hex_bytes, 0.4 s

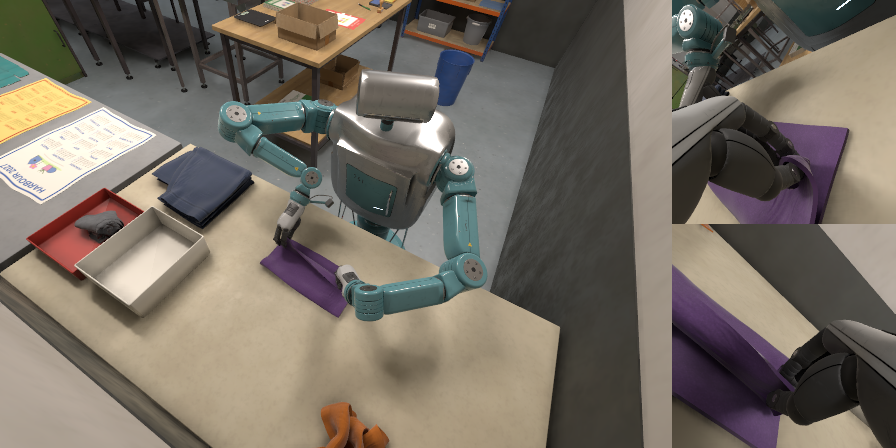R -102 849 579, -16 95 -26, -52 -31 -80, 0, tips 15 42 123, 20 56 125, 4 54 125. L 86 851 426, -8 99 12, 35 14 -93, 0, tips 18 -43 123, 23 -57 125, 5 -51 122. Base. Camera 1684, 6 79 61, 100 -7 0

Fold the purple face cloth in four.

80B7FA804800800800FFF8008008008008008008008008008187E38007E4689A3BFFF800800800800800800800800800800800800
